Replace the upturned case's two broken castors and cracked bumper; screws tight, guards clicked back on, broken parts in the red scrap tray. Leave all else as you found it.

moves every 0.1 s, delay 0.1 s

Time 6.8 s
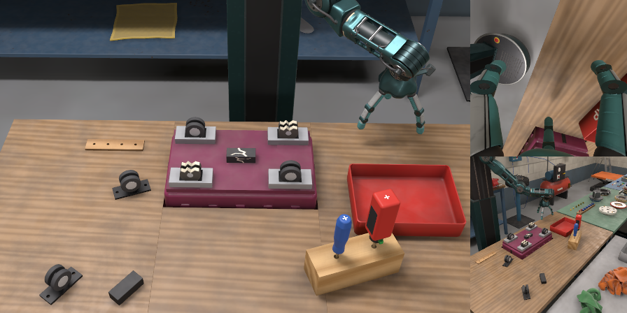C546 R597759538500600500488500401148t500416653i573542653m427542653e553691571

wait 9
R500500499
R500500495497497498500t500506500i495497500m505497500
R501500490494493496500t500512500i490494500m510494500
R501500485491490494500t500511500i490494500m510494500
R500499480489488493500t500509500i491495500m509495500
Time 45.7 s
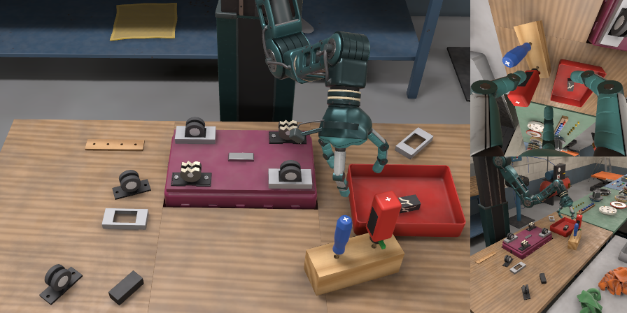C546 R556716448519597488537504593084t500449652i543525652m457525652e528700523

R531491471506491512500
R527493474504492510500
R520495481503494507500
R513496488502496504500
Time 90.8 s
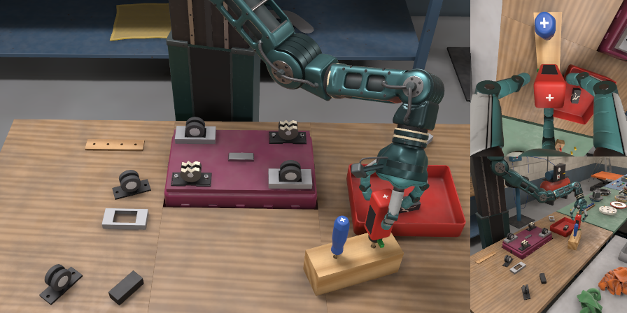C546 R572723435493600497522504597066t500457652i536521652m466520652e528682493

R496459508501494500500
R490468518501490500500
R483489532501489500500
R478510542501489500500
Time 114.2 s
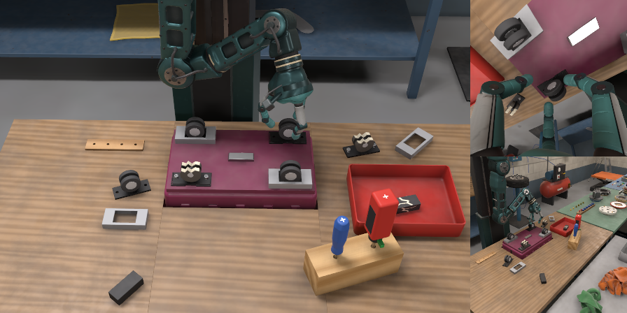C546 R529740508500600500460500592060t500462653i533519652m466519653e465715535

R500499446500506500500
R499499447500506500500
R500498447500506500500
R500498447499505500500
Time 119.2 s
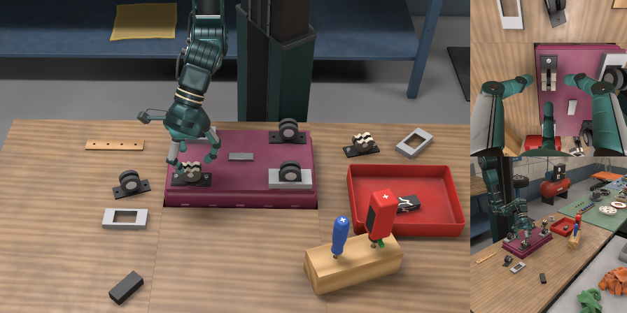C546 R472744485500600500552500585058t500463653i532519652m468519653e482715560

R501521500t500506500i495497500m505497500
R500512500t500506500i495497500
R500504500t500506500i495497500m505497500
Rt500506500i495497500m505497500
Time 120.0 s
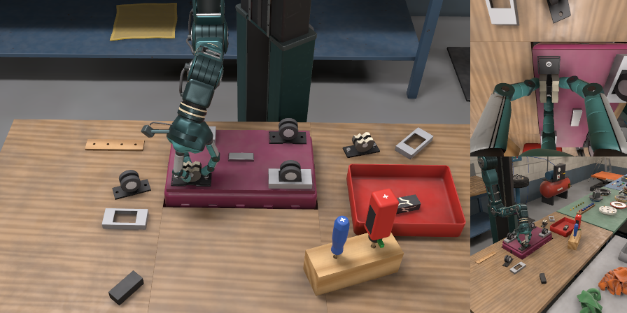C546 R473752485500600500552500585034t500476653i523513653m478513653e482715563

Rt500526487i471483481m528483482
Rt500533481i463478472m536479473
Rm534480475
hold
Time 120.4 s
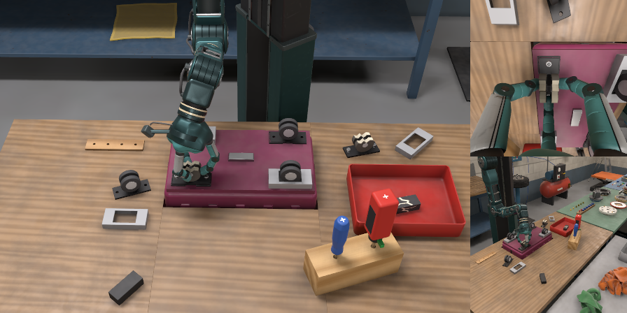C546 R473752485500600500552500585028t500478652i521512652m482511651e482715563

Rm532481476
R500496501i464479473
R499492501
R500490500
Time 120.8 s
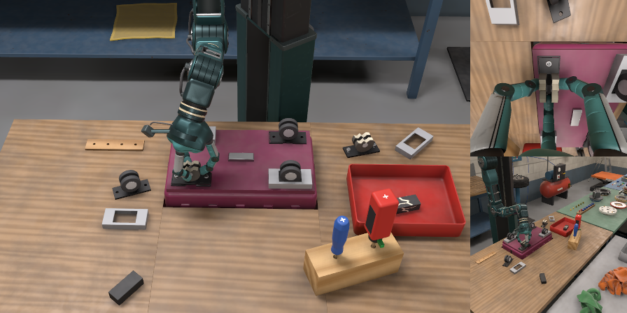C546 R473752485500600500552500586027t500478652i520512652m482510651e482715563

R500491500
R500494500
Ri465478473m531482477
Ri465478473
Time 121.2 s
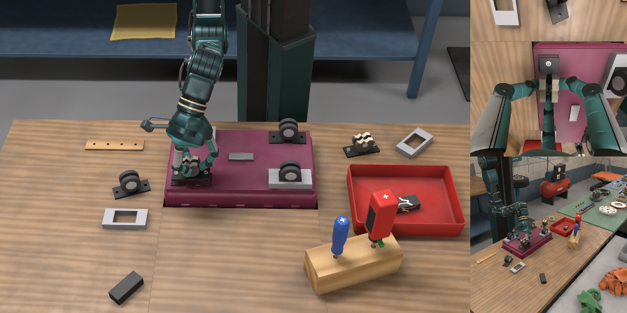C546 R473749486500600500552500585027t500478652i521512652m483510651e482715562

Ri465478473
R500499498i465477473
R501495490i465477473
R502492478500499501500i465477473
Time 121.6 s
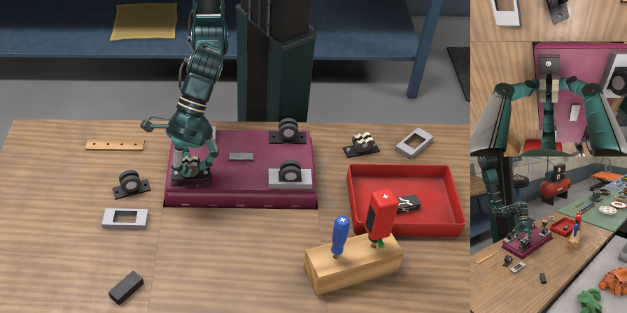C546 R473748485500600500552500585027t500478652i520512652m483510651e482715562

R503497463t500532481i465477473
R504505452500499502500i465477473
R505518450i465477473m530481478
R504529455500500502500i465476473m530481478
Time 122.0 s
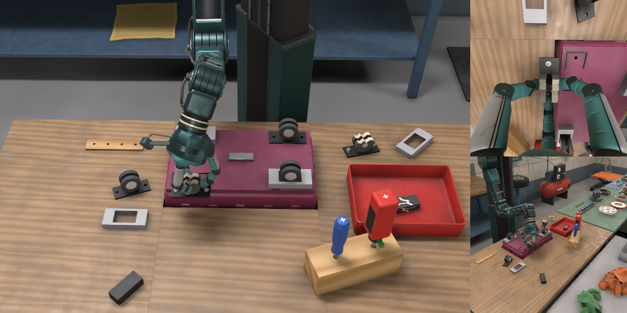C546 R475749468498600501551501586027t500478652i521512652m483510651e483712548

R503534465i465476473m530481478
R502533474500499501500i465476473m530481478
R501527485499499501500i466476473m530481478
R501519494i466476473m530481478
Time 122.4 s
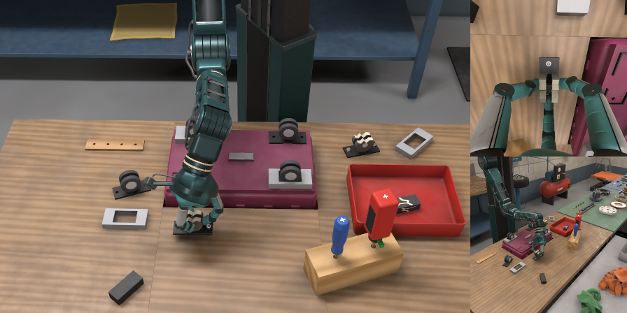C546 R476762455496600502550500586027t500478652i520512652m483510651e484707535

R500511500i466476473m530481478
Ri466476473m530481478
Ri466475473m530481478
Ri466475473m530481478
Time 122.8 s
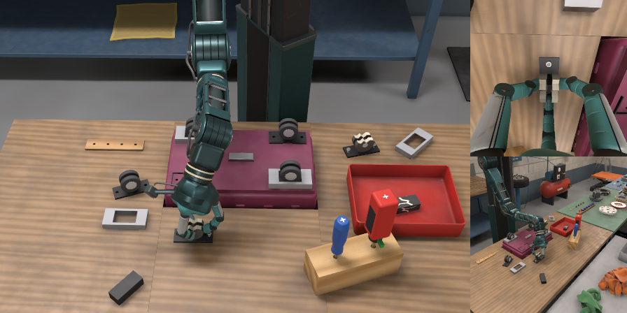C546 R476766454496600501550502587027t500478652i521512652m483510651e484706535

Rt501532481i466475473m530481479
Rt501532481i466475473m530481479
Rt500517492i481486489m516490491
Rt500499500i499500500m501500500
Ri501500500m499500500
Rt500499500i501500500m499501500
Rt500499500i501500500m499501500
R500500500t500498500i501501500m498501500
R500493500t500491500i507504500m491505501
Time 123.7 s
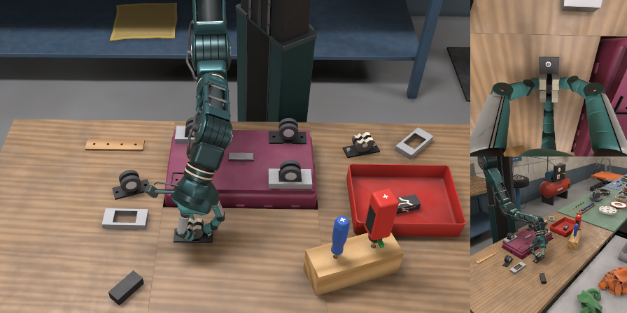C546 R476766454496600501550501586033t500475652i523513652m480511651e484706535

R500480500t500486500i512507500m488507501
R493473506500504500500t500490500i509505500m489506501
R479475517500510499500
R467482527500515499500
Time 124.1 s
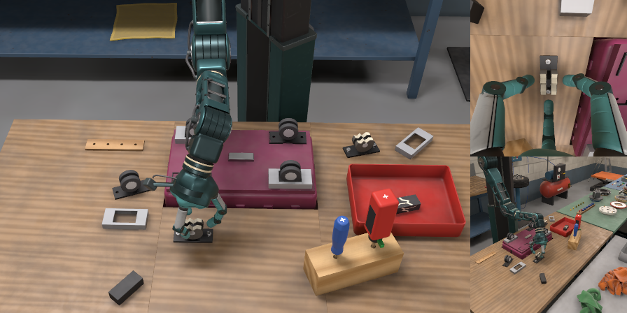C546 R475759455496600501552502585056t500462653i532519652m470517652e484707535

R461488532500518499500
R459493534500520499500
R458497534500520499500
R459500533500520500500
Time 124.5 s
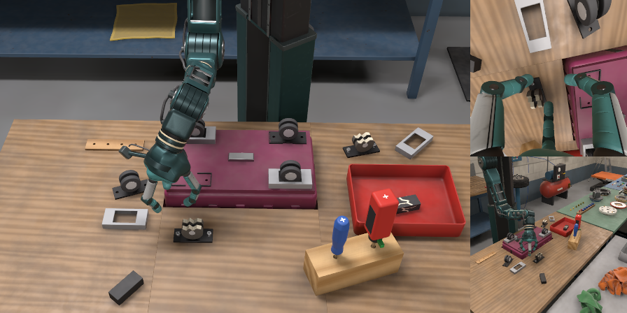C546 R460753467498600501572501570060t500462653i533519652m467519652e479710544

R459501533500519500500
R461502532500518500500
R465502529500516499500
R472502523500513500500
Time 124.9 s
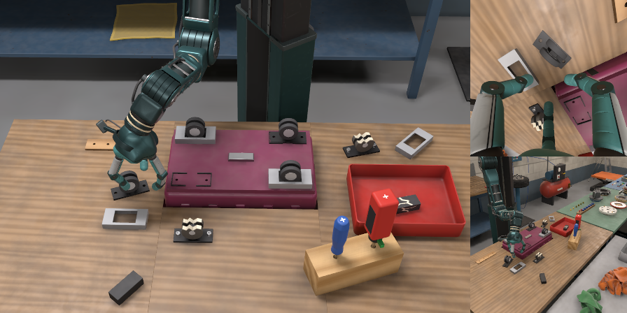C546 R442754481499600500588500547060t500462653i534519652m467519652e476713551

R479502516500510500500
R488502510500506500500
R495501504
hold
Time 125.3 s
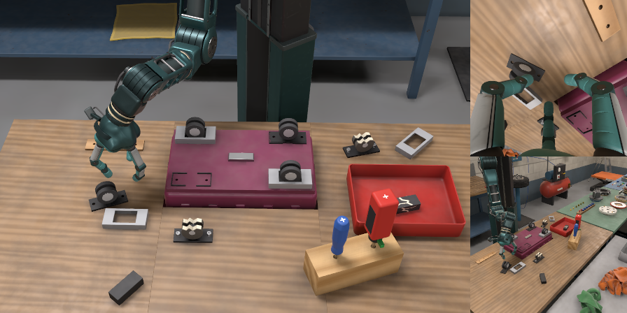C546 R433755489501600500594500533060t500462653i534519652m467519652e474713554

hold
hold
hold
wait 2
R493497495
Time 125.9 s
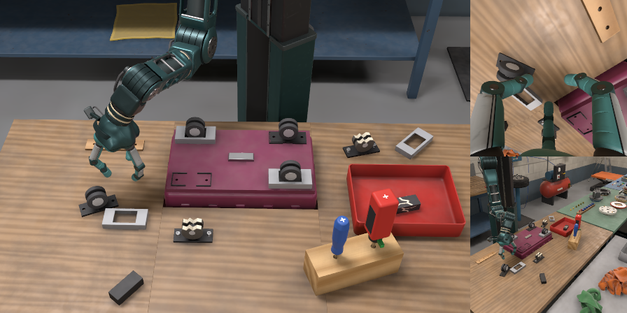C546 R433755489500600500594500533060t500462653i534519652m467519652e474713554

R484495489500499500500
R475495483500498500500
R470497479500497500500
R471500480
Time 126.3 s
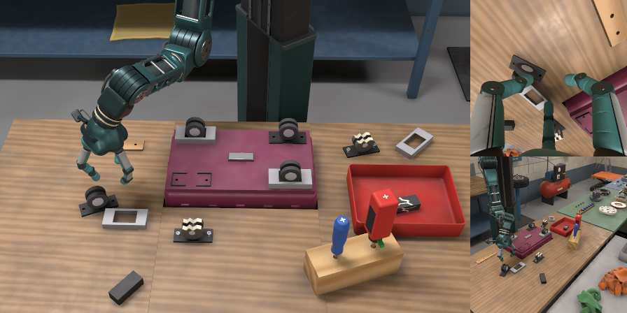C546 R425753484500600500594500535060t500462653i534519652m467519652e470711549

R475503483500498501500
R482504488
R488503492
R494502496500500500500
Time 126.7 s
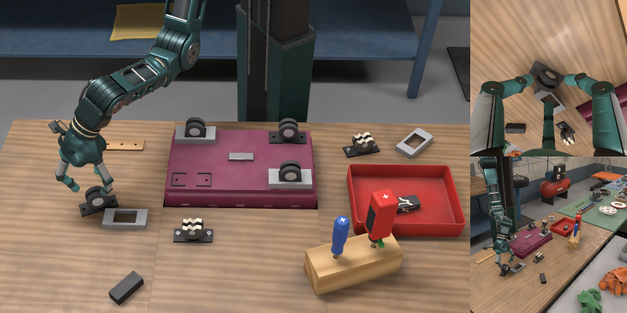C546 R416754477500600500593500537060t500462653i534519652m467519652e464707541

hold
hold
hold
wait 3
R501511499t500505500i496498500m504497500
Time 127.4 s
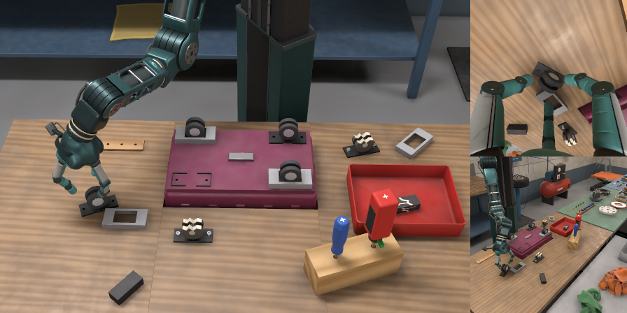C546 R415754477500600500593500537060t500462653i534519652m467519652e463707540

R503521498
R503525498t500505500i496498500m504497500
R501522499t500505500i496498500m504497500
R500514500t500505500i496498500m504498500
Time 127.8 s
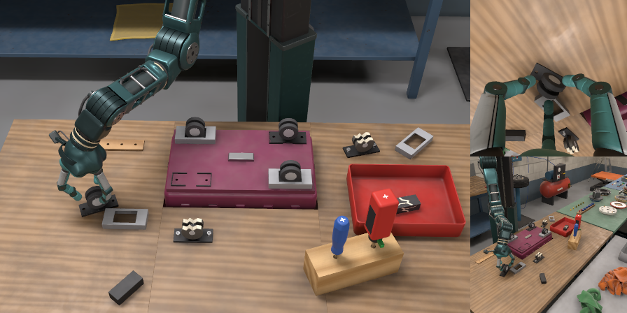C546 R416761476500600500593500537051t500467653i530517652m471517652e464707540

R499505501499500500500t500505500i496498500m504497500
Rt500505500i496498500m504497500
R500499500t500505500i496498500m504497500
Rt500505500i496498500m504497500
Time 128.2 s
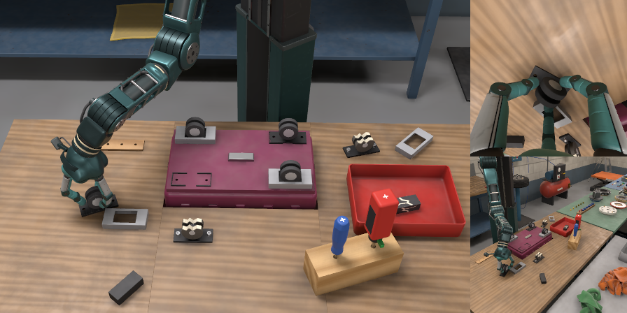C546 R415765476500600500593500537039t500473653i526515652m476514652e464707541

Rt500505500i496498500m505497500
Rt500501500i496498500m502499500
Rt500509496i488493495m512493494
Rt500519491i476486487m524486486
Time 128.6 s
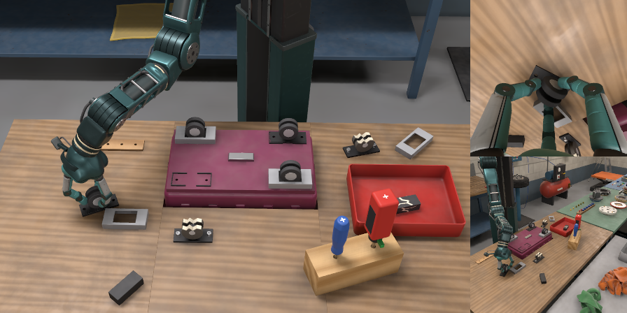C546 R416765476500600500593500537032t500477653i523513653m479512653e464707541

Rt500526485i468482478m532481477
Rt500524487
Rt500521488
hold
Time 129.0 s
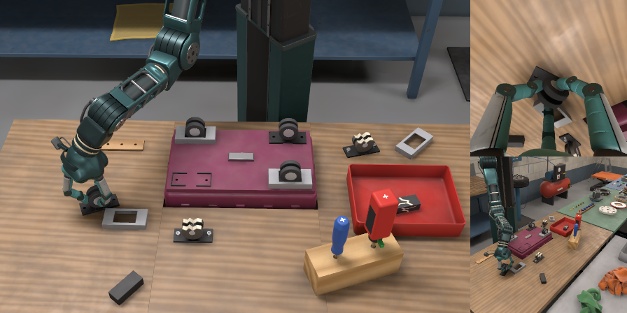C546 R416765476500600500593500537026t500482650i521512651m481511652e464707540

hold
R499490499t500520489
R499482497
R499479492499505500500
R499483487498511500500
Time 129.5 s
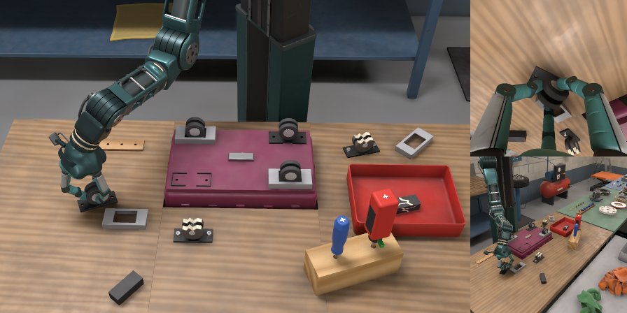C546 R415760475500600499593500537026t500482650i521512651m481511652e463707540

R498484483496515500500
R498484481496515500500i469483479m532483478
R498484481497515499500i469484479m532483478
R497485482497514499500i469484479m532483478
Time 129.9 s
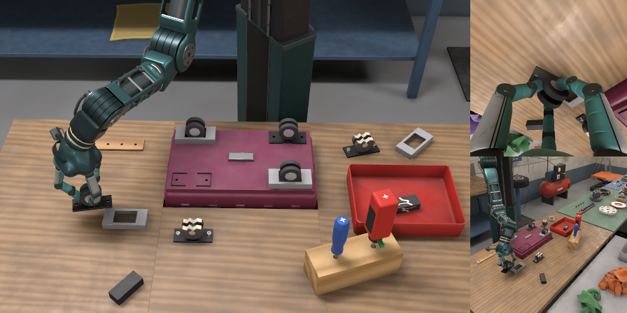C546 R414753468500600494599501516026t500482650i521512651m481511652e462703534

R498488486497511500500i468484479m532483478
R499491490498508500500i468484479m532483478
Ri468484479m532484478
Ri468484479m532484478
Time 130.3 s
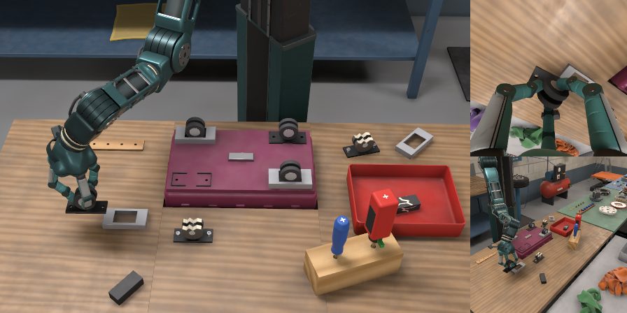C546 R414749462499600491600501501026t500482650i521512651m481511652e460699527

R500500500500500500500i468484479m532484478
Ri468484479m532484478
R500499500i468485479m533484478
R500494500i468485479m533484478e500495500
R500486500i468485479m533484478e500487500
R500480500t500519490i468485479m533484478e500480500
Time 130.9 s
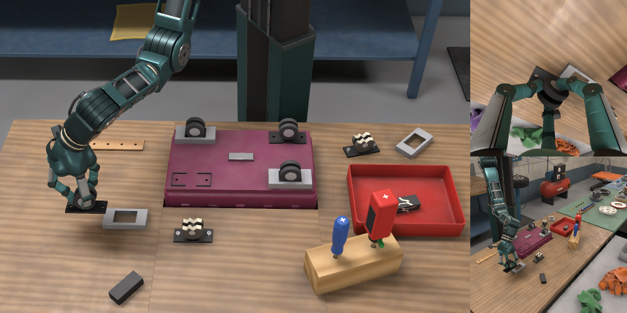C546 R414748462499600491600501501026t500482650i521512651m481511652e460698527

R500480500i468485479m533484478e500479500
R500486500i467485479m533484478e500484500
R500493500i467485479m533485478
Ri467485479m533485478
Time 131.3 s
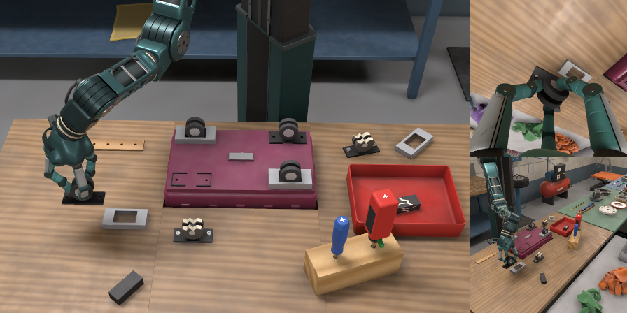C546 R414740462499600491600501501026t500482651i521512651m481511652e460690527

Ri467486479m533485478
Ri467486479m533485478
Ri467486479m533485478
Ri467486479m533485478 B499500500
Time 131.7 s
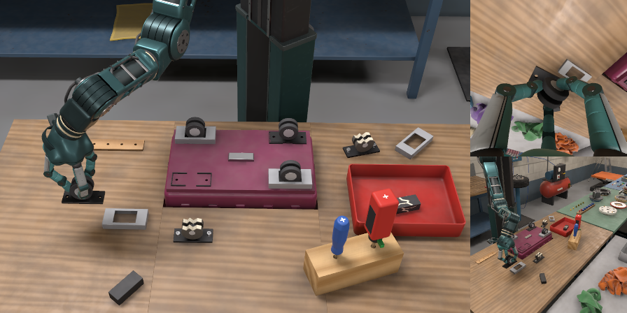C546 R414740462499600491600501501026t500482651i521512651m481511652e460690527

Ri467486478m533485477 B492500502
Ri467486478m534485477 B479500505
Ri467486478m534485477 B464500508
Ri467486478m534485477 B453500511
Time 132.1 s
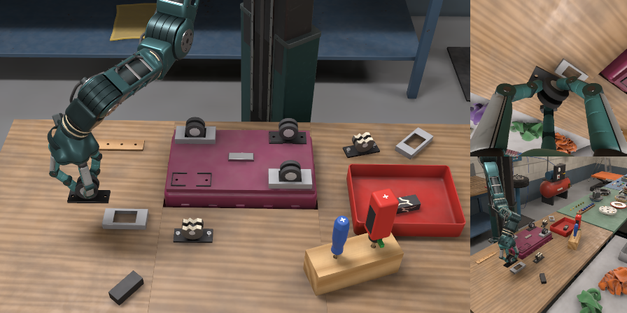C546 R418741463500600491600500502026t500482651i521512651m481511652e463690528

R506496504i467486478m534485477 B444499513
Ri467486478m534485477 B439499515
Ri466486478m534485477 B437499514
Rt500518491i466486478m534485477 B439499512
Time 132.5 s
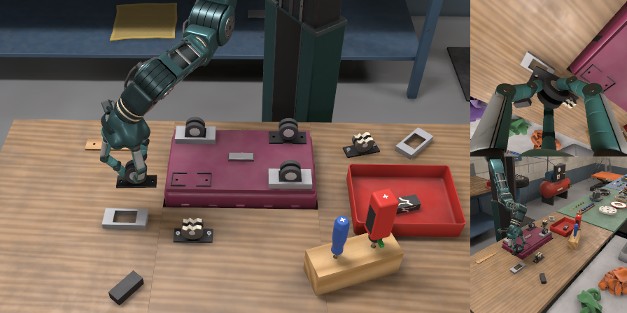C546 R445740475499600491600501506026t500482651i521512651m481511652e484690539

Ri466486478m534485477 B445499512
Ri466486478m534485477 B454499510
Ri466486478m534485477 B465500507
Ri466486478m534485477 B478500503
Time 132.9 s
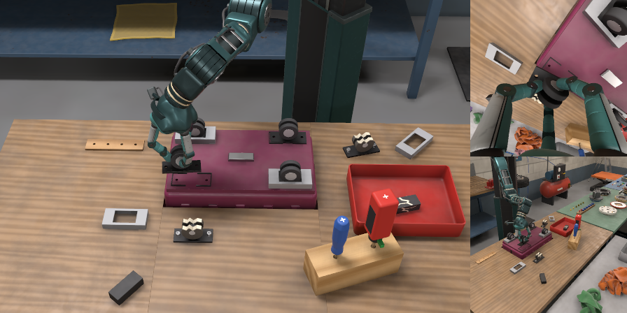C546 R467740485500600491600501509026t500482651i521512651m481511652e506690552

Ri466486478m534485477
Ri466486478m535485477
Ri466486478m535485476
Ri466486478m535485476
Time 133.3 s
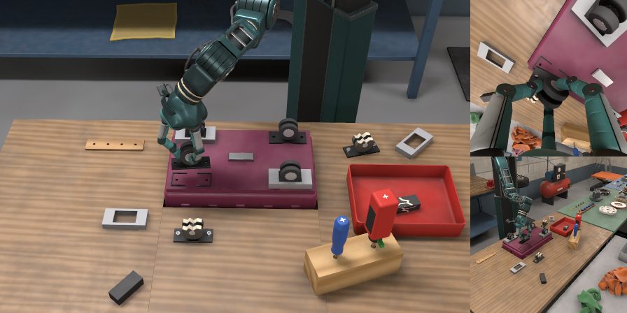C546 R470740486500600491600501510026t500482651i521512651m481511652e511690555

Ri466486478m535485476
Ri466486478m535485476
Rt500517491i466486477m535485476
Ri466487477m535485476
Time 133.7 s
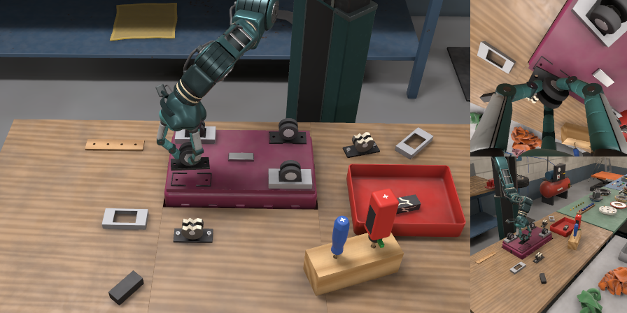C546 R470740487500600491600501510026t500482651i521512651m481511652e511690555

Ri466487477m535485476
Ri466487477m535485476
Ri466487478m535486477
R501502501499502500500i466487478m535486477
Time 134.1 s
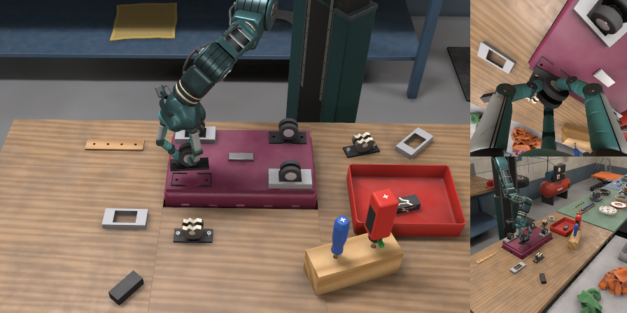C546 R470740486500600491600501510026t500482651i521512651m481511652e511690555

R501507500499505500500t500517492i465487478m535486476
R500512500499508500500i465487478m535486476
R499515499498509500500i465487478m535486476
R500516499498507500500i466487478m535486477
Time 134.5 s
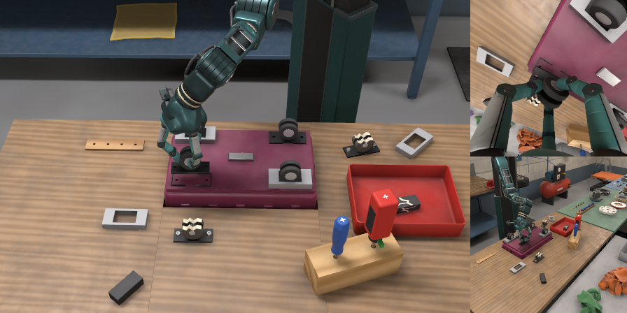C546 R470744486499599489600501501026t500482651i521512651m481511652e511690554

R501514500i466487478m535486477
R500509501i465487478m535486476
R500503501i465487478m535486476
Ri465487478m535486476
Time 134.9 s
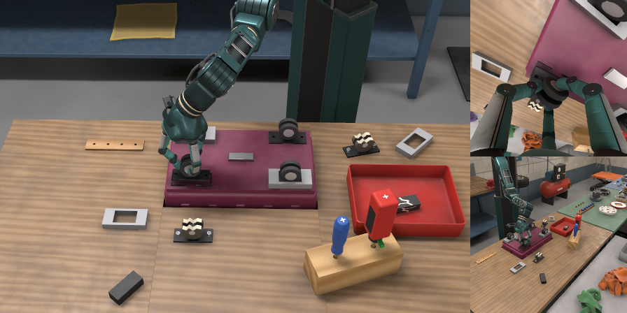C546 R470749486499599488600501497026t500482651i521512651m481511652e511690554

Ri465487478m535486476
Rt500516492i465487478m535486476
R500500500i465487478m535486476
Ri465488478m535486476
Ri465488478m535486476
Ri465488478m535486476
Ri465488478m535486476
Ri465488478m535486476
Ri465488478m535486476
Ri465488477m535486476
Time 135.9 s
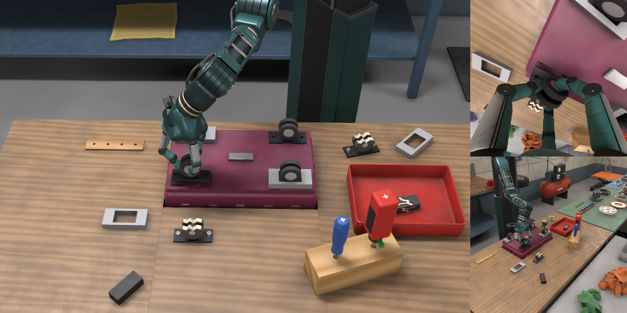C546 R470749486499599488600501497026t500482651i521512651m481511651e511690554

R500501501500499499500i465488477m535486476
R500503501499499498500i465488478m535486476
R499505501i465488478m535486476
R499505500499499499500i465488478m535486476
R501504501t500515493i465488478m535486476
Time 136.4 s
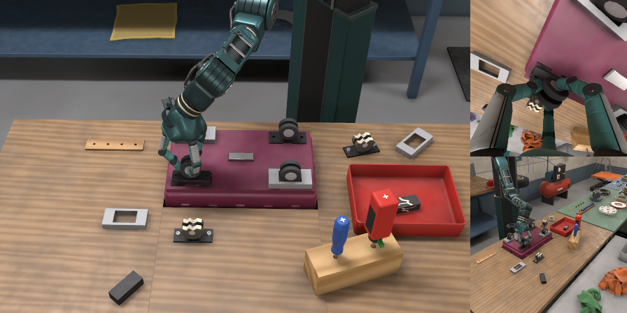C546 R470750486500599487600499498026t500482651i521512651m481511651e511690555

R503502503500500500500i465488478m535486476
R502501501502500499500i465488478m535487476
R501502499505500498500i465488477m535487477
R500504498508500497500i465488477m535487477
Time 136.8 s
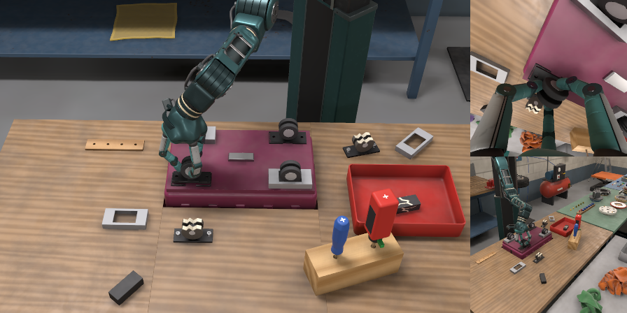C546 R470751487501599488600499498026t500481651i520512651m481511651e511690555

R500504497508500496500i464488477m535487477
R499503497506500497500i464488477m535487477
R499502499i465489478m535487477
R499501500i465489478m535487476
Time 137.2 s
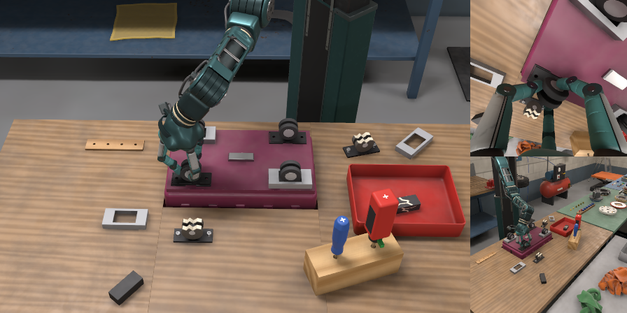C546 R470752486506600497600494498026t500482651i520512651m481511651e508683548

Ri465489477m535487476
Ri464488477m535487476
Rt500514493i464488477m535487476
Rt500513494i469486481m531485480
Rt500506498i485495494m516494493
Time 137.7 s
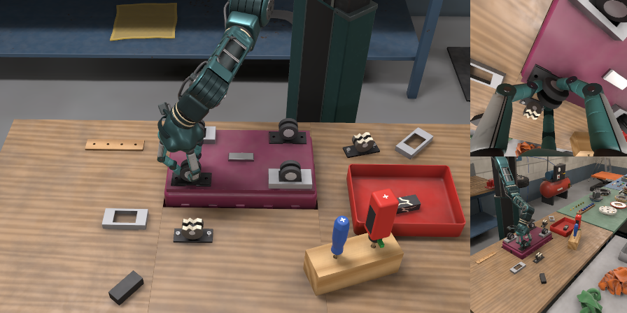C546 R470753485505600498600495498026t500482651i521512651m481511651e507682547

R500501500500499500500t500499500i500500501m500500501
Rt500499500i501500500m499500500
Rt500498500i501500500m499500500
Rt500498500i501501499m499501499
Rt500496500i503501499m498501499
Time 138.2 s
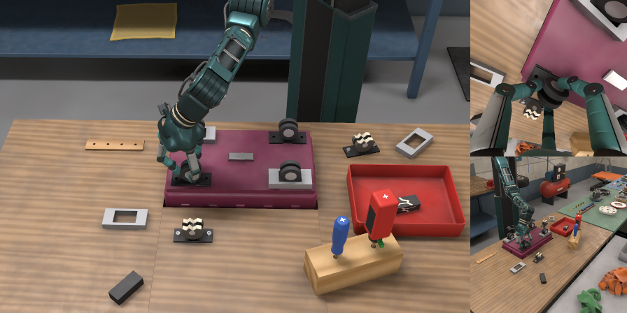C546 R470753485505600498600495499031t500480651i523513652m478513652e507683547

R500494500500501500500t500489501i508505500m493504500
R500485500m492505500
R500476499500500500500t500493501i504502501m495503501
R500471500t500497500i500500501
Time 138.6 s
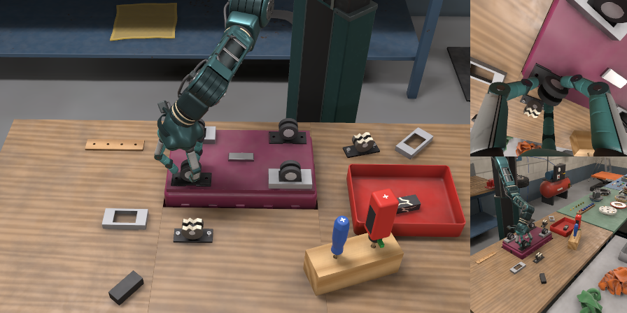C546 R470750485505600498600495498046t500470652i529517652m473516652e508683548

R500472500
R500479500t500499500
R500488500
R500495500
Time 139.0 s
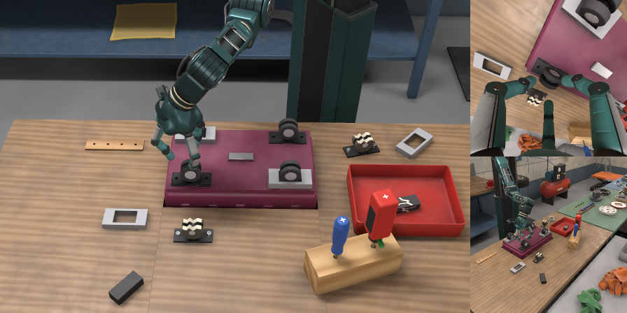C546 R470739485505600498600495498050t500467652i529517653m471517653e508683548

hold
hold
hold
Rt500495501i504502501m497502501
Rt500481505i516509504m485509504
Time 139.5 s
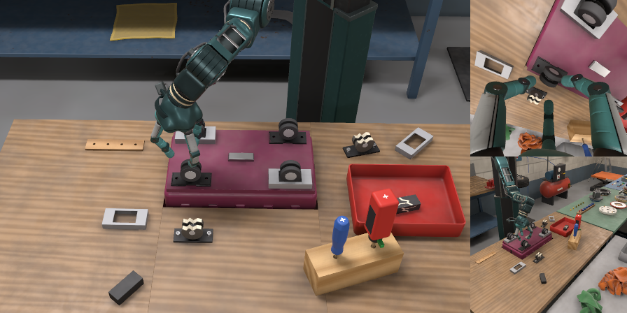C546 R470738485506600498600494498050t500467652i529517653m471517653e508683548

Rt500467504i531518503m469518503
Rt500461500i537521499m463521499
Rt500468496i529517496m471517496
hold
